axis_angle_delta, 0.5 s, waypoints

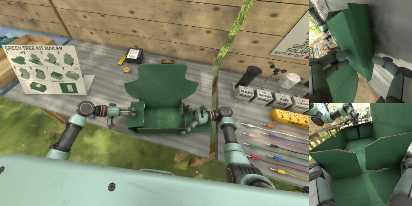R 454 -98 34, -10 98 -19, 99 7 -13, 126, tips 0 -93 134, 12 97 132, -12 97 132. L 432 162 67, 30 -80 -53, 23 59 -77, 50, tips 0 34 131, 12 -33 132, -12 -33 132. Base. Head 7 56. Camera 123 9 660, 55 7 -83, 12 -99 0

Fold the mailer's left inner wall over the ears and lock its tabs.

right position: 0.0 0.0 0.0; rotation: 0.06 1.00 -0.02 0.2; thumb: 0.0 0.2 0.1; index: 0.0 -0.2 0.1; middle: 0.0 -0.1 0.1
left position: 0.6 -3.8 1.6; rotation: 0.91 0.13 0.39 7.5; thumb: 0.0 0.0 0.0; index: 0.0 0.0 0.1; middle: 0.0 0.0 0.0
base: 0.0 0.0 0.0
head: -0.1 0.0
